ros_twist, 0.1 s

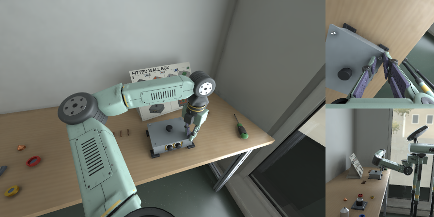R 538 -235 83, 0 0 -100, -87 -50 0, 19. Base. Head -16 37. Camera 239 -23 491, 77 -21 -61, -27 -96 0

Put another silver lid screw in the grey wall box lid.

twist: {linear: {x: 0.000, y: 0.000, z: 0.000}, angular: {x: 0.00, y: 0.00, z: 0.00}}
gripper: {position: 0.020}
cmd_vel: {linear: {x: 0.000, y: 0.000}, angular: {z: 0.00}}
head: {pan: 0.00, tilt: 0.00}
